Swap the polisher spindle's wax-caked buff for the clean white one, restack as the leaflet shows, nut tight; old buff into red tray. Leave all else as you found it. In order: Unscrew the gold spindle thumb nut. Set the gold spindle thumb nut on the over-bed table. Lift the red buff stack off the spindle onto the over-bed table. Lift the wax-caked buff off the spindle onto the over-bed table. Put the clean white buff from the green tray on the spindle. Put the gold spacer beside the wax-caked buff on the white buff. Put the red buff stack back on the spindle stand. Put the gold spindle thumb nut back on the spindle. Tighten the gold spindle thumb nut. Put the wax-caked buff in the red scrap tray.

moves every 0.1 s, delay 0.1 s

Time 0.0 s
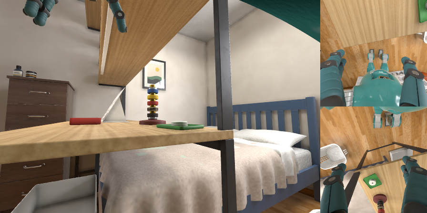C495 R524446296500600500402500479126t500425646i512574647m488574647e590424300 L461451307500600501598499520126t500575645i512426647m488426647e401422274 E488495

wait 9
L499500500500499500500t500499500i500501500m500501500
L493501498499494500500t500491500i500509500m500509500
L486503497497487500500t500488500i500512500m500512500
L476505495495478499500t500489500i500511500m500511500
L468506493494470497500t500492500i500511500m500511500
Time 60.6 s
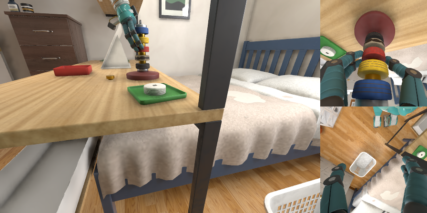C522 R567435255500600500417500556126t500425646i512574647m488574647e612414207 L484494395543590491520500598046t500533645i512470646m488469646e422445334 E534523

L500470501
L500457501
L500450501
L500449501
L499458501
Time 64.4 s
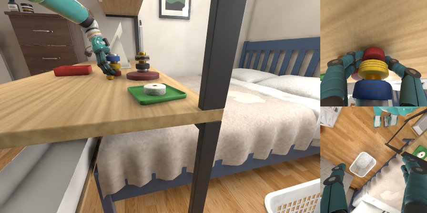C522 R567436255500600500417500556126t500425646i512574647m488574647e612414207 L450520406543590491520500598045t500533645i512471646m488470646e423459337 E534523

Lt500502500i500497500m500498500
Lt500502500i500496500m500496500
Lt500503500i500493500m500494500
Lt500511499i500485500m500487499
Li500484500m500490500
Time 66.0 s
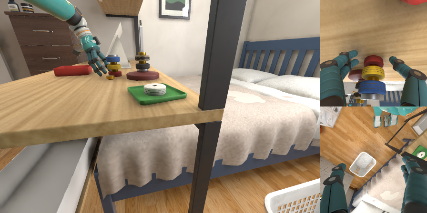C523 R566437254500600500416500555126t500425646i512574647m488574647e612415207 L436519403544590501498500600072t500545645i512456646m488457647e412458329 E534523

L491471495500495500500
L499462494500498500500
L506455493500499500500
L512453491500499500500
L518458491
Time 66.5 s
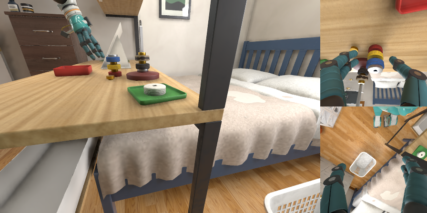C522 R567436255500600500417500556126t500425646i512574647m488574647e612414207 L437499403544590504492500600072t500545645i512456646m488457647e406448327 E534523

L523468490500499500500
L528481490
L533493491
L538506491500499499500
L540517491
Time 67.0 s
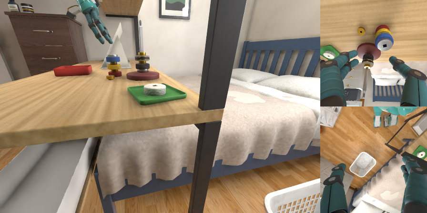C522 R567436255500600500417500556126t500425646i512574647m488574647e612414207 L452487397543590504490500600072t500545645i512456646m488457647e404444324 E534523

L538525492500499500500
L534526493500499500500
L526521494
L516514497
L507507499
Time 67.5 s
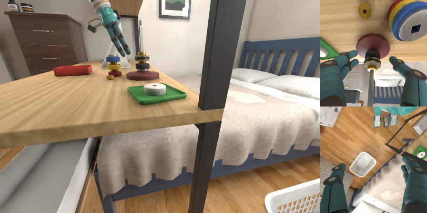C522 R567436255500600500417500556126t500425646i512574647m488574647e612414206 L469499393543590505489500599072t500545645i512456646m488457647e406446325 E534523

hold
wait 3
L506501501
L514502502e508498505
L522504503
L525504504
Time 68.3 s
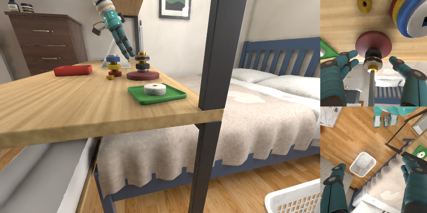C522 R567436255500600500417500556126t500425646i512574647m488574647e612414206 L473501393544590505489500599072t500545645i512456646m488457647e408446327 E534523

L523504503
L517503503
L509501501
L503500500
L500500500
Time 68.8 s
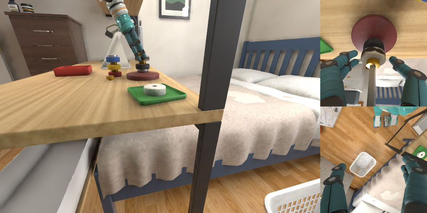C523 R566437254500600500416500555126t500425646i512574647m488574647e612415207 L480504393543590506487500599072t500545645i512456646m488457647e412449328 E534523

hold
Lt500496500i500504500m500504500
Lt500488500i500512500m500512500
Lt500488500i500512500m500512500
Lt500493500i500507500m500506500
Lt500496500i500503500m500503500
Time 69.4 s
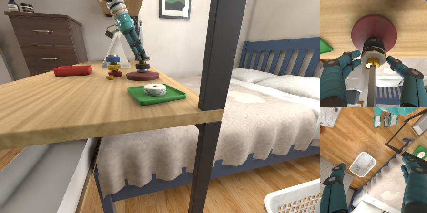C522 R567436255500600500417500556126t500425646i512574647m488574647e612414206 L483502395544590505489500599055t500537645i512464646m488465647e414447331 E534523

Lt500491498i500506499m500507498
Lt500485497i500510498m500512498
Li500510498
Lt500484497i500512498m500514498
hold
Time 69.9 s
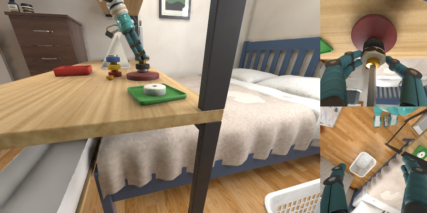C523 R566437254500600500416500555126t500425646i512574647m488574647e612415207 L480504393544590506487500599050t500534645i512467646m488466647e412449328 E534523

L500498500
L500490500t500484496
L500479500
L500464500
L500452501
L501445501
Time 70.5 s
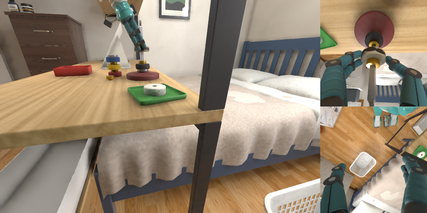C523 R566437254500600500416500555126t500425646i512574647m488574647e612415207 L480492393544590506487500599050t500534645i512467646m488466647e412447327 E534523

L501445500
L501452500
L500462500e512486501
L498475497
L494485493
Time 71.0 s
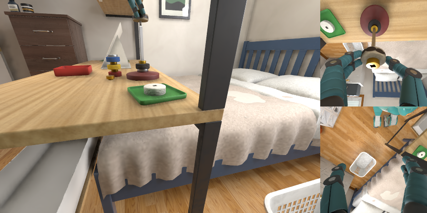C522 R567436255500600500417500556126t500425646i512574647m488574647e612414206 L483466394544590505489500599050t500534645i512467646m488466647e420439332 E534523

L488495484
L482504475
L476514466
L473524462
L473531462
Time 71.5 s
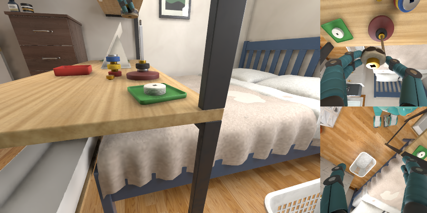C522 R567435255500600500417500556126t500425646i512574647m488574647e612414207 L474468382544590506489499599050t500534645i512467646m488466647e408439325 E534523

L475536464499500500500
L477539466
L477541469
L477543471
L479544473e480505470
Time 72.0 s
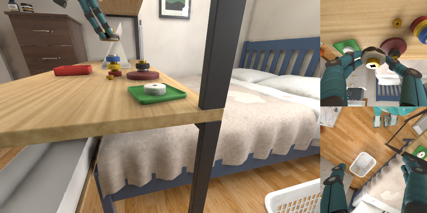C522 R567435255500600500417500556126t500425646i512574647m488574647e612414207 L461488364543590505488500599050t500534645i512467646m488466647e388442306 E534523

L482545477e485505476
L485544482e490503482
L490537488
L495526495
L498513499
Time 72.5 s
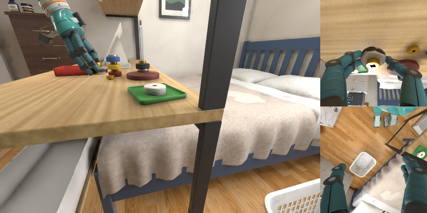C522 R567436255500600500417500557126t500425646i512574647m488574647e612414207 L453511355544590505488500599050t500534645i512467646m488466647e381444295 E534523

L500504499
hold
hold
hold
L500508501
L500516500
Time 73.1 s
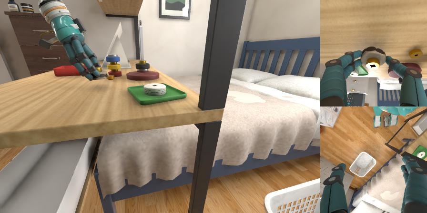C522 R567436255500600500417500556126t500425646i512574647m488574647e612414207 L453513354543590505488500599050t500534645i512467646m488466647e381443295 E534523

L500517500
L499513500
L499507500
hold
hold
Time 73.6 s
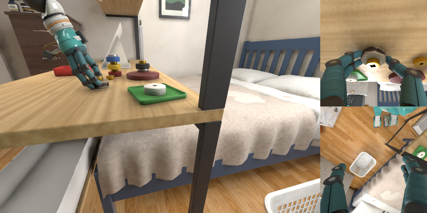C523 R566437254500600500416500555126t500425646i512574647m488574647e612415207 L450521352543590506487500599050t500534645i512467646m488466647e380444293 E534523

Lt500492499i500506499m500507499
Lt500499500i500500501m500501500
Lt500501500i500498500m500498500
Lt500502500i500497500m500497500
Lt500503500i500496500m500496500
Lt500508500i500491500m500492500
Lt500508500i500489500m500492500
Li500489500
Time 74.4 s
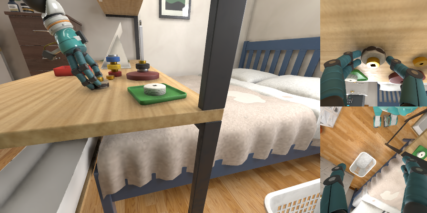C522 R567436255500600500417500556126t500425646i512574647m488574647e612414207 L453520355543590505488500599060t500539646i512463646m488462647e382443297 E534523

Li500492500
Li500495500
L499495500
L496487500
L495479499i500503500
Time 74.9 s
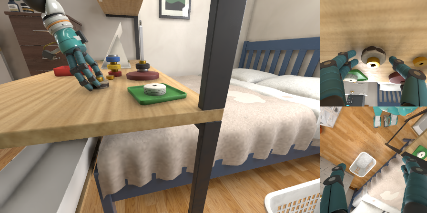C522 R567436255500600500417500556126t500425646i512574647m488574647e612414207 L452519355543590505488500599074t500545646i512452647m488456647e382443297 E534523

L495475499i500504500e494503489
L504477497i500504500
L518482495
L534487490
L546491485500499501500
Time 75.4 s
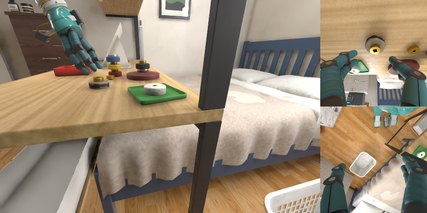C522 R567435255500600500417500556126t500425646i512574647m488574647e612414207 L454508353543590505488500599072t500545646i512455646m488456647e381443294 E534523

L552495482
L553499480
L552502479500499500500
L550504478
L543504481
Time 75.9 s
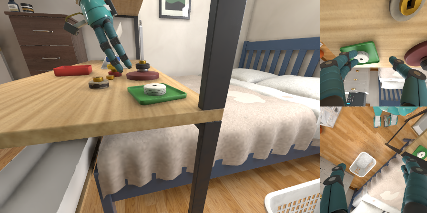C522 R567435255500600500417500556126t500425646i512574647m488574647e612414207 L481506343542591506487500599072t500545646i512455646m488456647e389442308 E534523

L532504486499500500500
L518502492
L507501496
L501500499500500500500
L500500500
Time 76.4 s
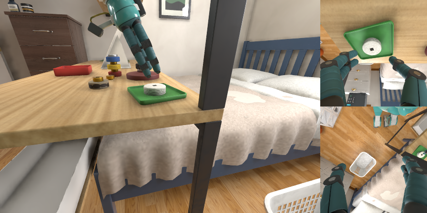C523 R566437254500600500416500555126t500425646i512574647m488574647e611415207 L493508334542591506485500599072t500545646i512455647m488456647e396444315 E534523

hold
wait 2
L501506500
L502513499
L503520498500501500500
L504523498
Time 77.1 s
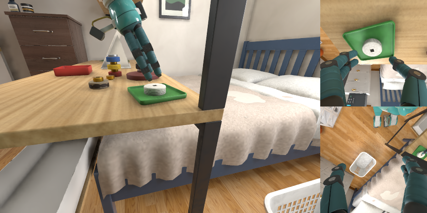C522 R567435255500600500417500556126t500425646i512574647m488574647e612414207 L496510336542591505487500599072t500545646i512455647m488456647e399443319 E534523

L504520498500501500500
L503515499
L501509499
hold
hold
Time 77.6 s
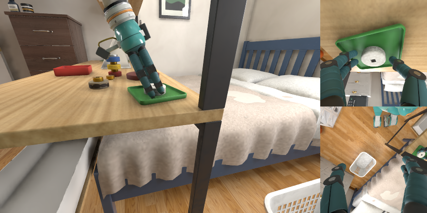C522 R567435255500600500417500556126t500425646i512574647m488574647e612414207 L497519335542591505488500599072t500545646i512456646m488456647e402445322 E534523

hold
Lt500492500i500509501m500508500
Lt500488500i500512501m500512500
Lt500488500i500512500m500512500
L500501502t500489500i500512500m500511500
Lt500501500i500512500m500500499
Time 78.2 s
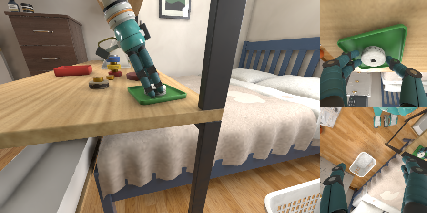C522 R567436255500600500417500556126t500425646i512574647m488574647e612414207 L497519335542591504488501599055t500535646i512461647m488465647e402445322 E534523

Lt500496499i500503500m500504499
Lt500487496i500508498m500512497
Lt500477494i500514497m500518496
Lt500477493i500517496m500521495
Lt500478493i500516497m500523495
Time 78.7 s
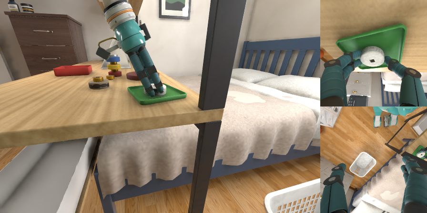C522 R567436255500600500417500556126t500425646i512574647m488574647e612414207 L497519335542591504488501599048t500531645i512465646m488465647e402445322 E534523

L500495501t500478493i500517497m500524494
L500487502m500523495
L500475506i500514498
L498463512
L497456519
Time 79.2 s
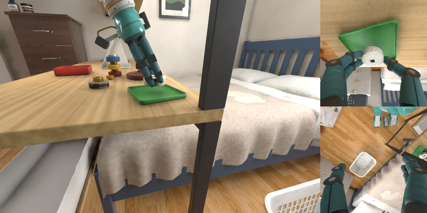C523 R566437254500600500416500555126t500425646i512574647m488574647e612415207 L495512335541591506486500599044t500529644i512468646m488468646e399445318 E534523

L497454525
L496456530
L495457532500500499500
L495459534
L494460536
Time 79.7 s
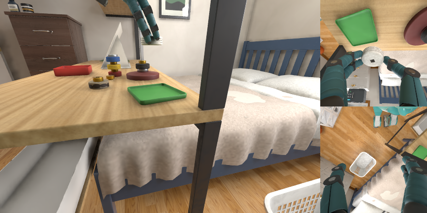C522 R567435255500600500417500556126t500425646i512574647m488574647e612414207 L495487352543590505488500599044t500529644i512468646m488468646e401442320 E534523

L493463538
L492465540
L490469543501500500500e518494511
L489474545501500499500e520495512
L488481546e523498514
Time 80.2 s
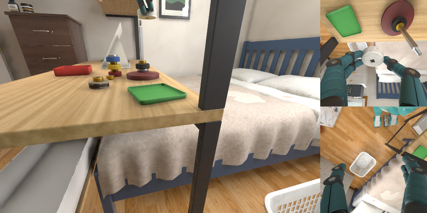C522 R567435255500600500417500556126t500425646i512574647m488574647e612414206 L491468373543590505489500599044t500529644i512468646m488468646e409440326 E534523

L487490548e526500515
L489495542e524499512
L492499531
L495500519
L498501508
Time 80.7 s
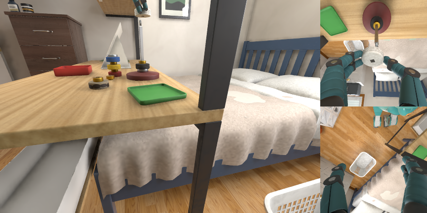C523 R566437254500600500416500555126t500425646i512574647m488574647e612415207 L482465392544590505487501599044t500529644i512468646m488468646e419441329 E534523

hold
hold
hold
hold
L496501500
L493502500
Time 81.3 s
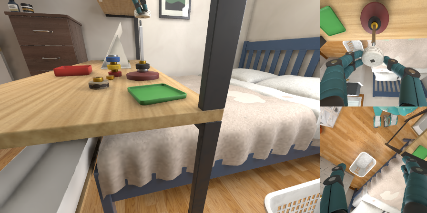C522 R567436255500600500417500556126t500425646i512574647m488574647e612414206 L485464395543590505488500599044t500529644i512468646m488468646e423440333 E534523

L494505500
L497507500
L499508500
L500507500
L500505500
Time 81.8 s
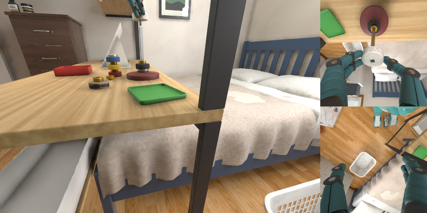C522 R567436255500600500417500556126t500425646i512574647m488574647e612414206 L483467395543590505488500599044t500529644i512468646m488468646e421441332 E534523

hold
hold
hold
L500506500
L500512500
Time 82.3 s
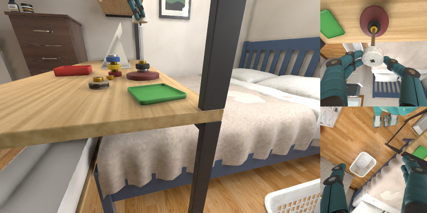C522 R567436255500600500417500556126t500425646i512574647m488574647e612414206 L483468395544590505488500599044t500529644i512468646m488468646e420441332 E534523

L499517500
L499519500
L499524500
L500528500
L499530500
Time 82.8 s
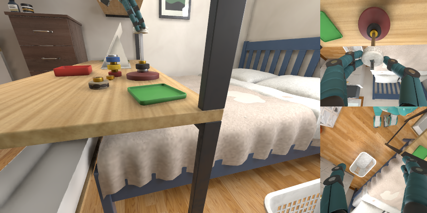C522 R567436255500600500417500556126t500425646i512574647m488574647e612414207 L483479395544590505488500599044t500529644i512468646m488468646e417444332 E534523

L499530500
L499530500
L499529500
L499528500
L499526500
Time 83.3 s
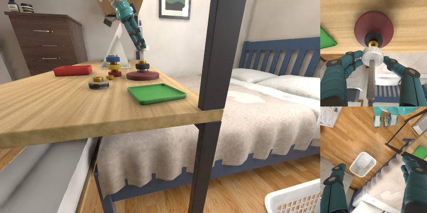C522 R567436255500600500417500556126t500425646i512574647m488574647e612414206 L483494395544590505488500599044t500529644i512468646m488468646e414448331 E534523

L499520500
L499514500
hold
L499503500
hold
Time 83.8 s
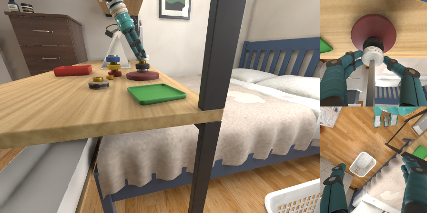C522 R567436255500600500417500556126t500425646i512574647m488574647e612414206 L483502395544590505488500599044t500529645i512468646m488468646e414450331 E534523

hold
L500500500500500500500
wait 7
Lt500486497i500510498m500514497
Lt500496499i500503499m500504499
Lt500501500i500499500m500499500
Lt500502500i500498500m500498500
Lt500502500i500497500m500497500
Lt500504500i500496500m500497500
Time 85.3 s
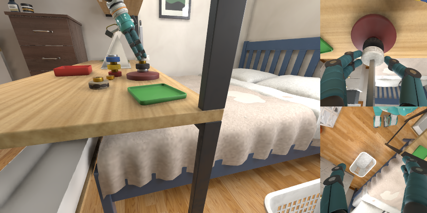C522 R567436255500600500417500556126t500425646i512574647m488574647e612414206 L483502395544590505488500599050t500533645i512466646m488465647e414450331 E534523

Lt500510500i500491500m500492500
Lt500510500i500493500
Lt500506500i500497500m500496500
hold
L498500500m500501500
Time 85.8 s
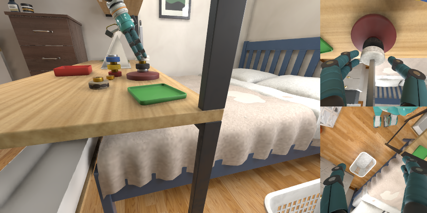C522 R567436255500600500417500556126t500425646i512574647m488574647e612414206 L483502395544590505488500599067t500542645i512459646m488458647e414450331 E534523

L490499499
L482498497
L475497496
L472496494500500501500
L474497487499500504500
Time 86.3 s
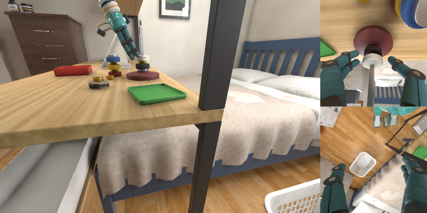C522 R567436255500600500417500556126t500425646i512574647m488574647e612414206 L475501394544590505488500599066t500542645i512459646m488459647e409449329 E534523

L478500478499500507500
L480502466498500511500
L481504457498500514500
L481505454498500516500
L482505453497500516500
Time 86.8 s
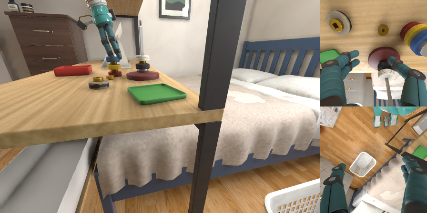C522 R567436255500600500417500556126t500425646i512574647m488574647e612414206 L462502377526596504488499599066t500542645i512459646m488459647e399444320 E534523

L483505454497500515500
L485505458497500514500
L489504468498500511500
L493503480498500507500
L497502491
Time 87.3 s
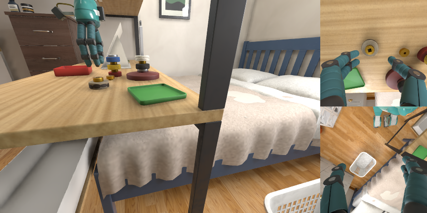C522 R567436255500600500417500556126t500425646i512574647m488574647e612414207 L454505357502600501488499599066t500542645i512459646m488459647e393440312 E534523

L499501497499500501500
hold
hold
hold
L500505500t500495500i500505500m500505500
L501511500t500488500i500512500m500512500
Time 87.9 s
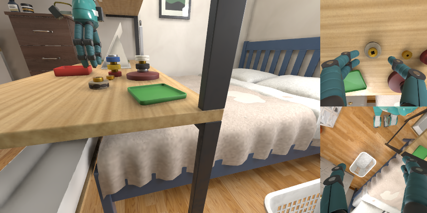C522 R567436255500600500417500556126t500425646i512574647m488574647e612414206 L453505355500600500488500599066t500542645i512459646m488459647e393440311 E534523

L501518500t500488500i500512500m500512500
L501522500t500496500i500503500m500503500
L500520499t500494499i500505499m500505499
L500514499t500497500i500503500m500504500
L500507500t500495499i500504499m500505499
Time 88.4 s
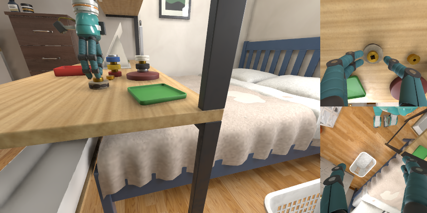C522 R567436255500600500417500556126t500425646i512574647m488574647e612414206 L453514355500600500488500599046t500532645i512469646m488469647e393441312 E534523

Lt500487497i500511498m500511498
L500500500t500498500i500502500m500502500
Lt500491498i500507499m500507499
Lt500506502i500497501m500496501
Li500497501
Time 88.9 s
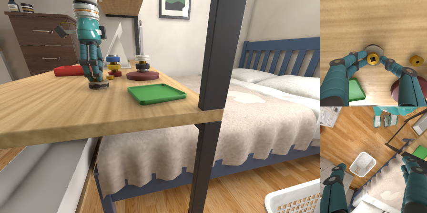C522 R567436255500600500417500556126t500425646i512574647m488574647e612414206 L453516355500600500488500599028t500522644i512477645m488477646e394441313 E534523

hold
hold
Lt500496500i500504500m500504500
hold
hold
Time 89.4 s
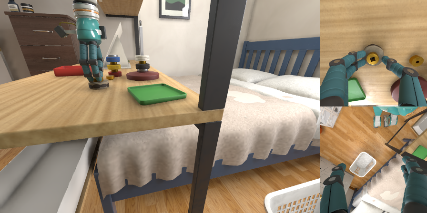C522 R567436255500600500417500556126t500425646i512574647m488574647e612414206 L453516355500600500488500599035t500527645i512475646m488474646e394441313 E534523

Lt500496500i500504500m500504500
Lt500496500i500504500m500504500
Lt500496500i500504500m500504500
Lt500499500i500501500m500501500
Lt500495498i500503499m500503499
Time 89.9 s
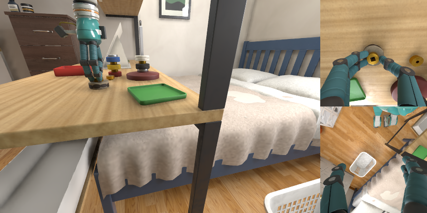C522 R567436255500600500417500556126t500425646i512574647m488574647e612414206 L453516355500600500488500599024t500521645i512481646m488480647e394441313 E534523

Lt500491497i500506498m500507498
Lt500490496
Lt500490497i500508498m500509498
Lm500509497
L501499500
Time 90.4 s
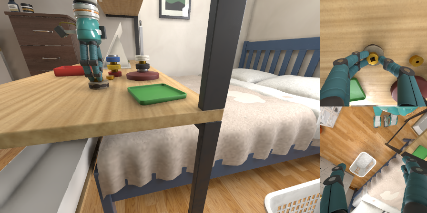C522 R567436255500600500417500556126t500425646i512574647m488574647e612414206 L453516355500600500488500599021t500519645i512481646m488480646e394441313 E534523

L501491501
L501481502500500499500
L503468506501500497500
L507458511501500494500
L513454518501500492500
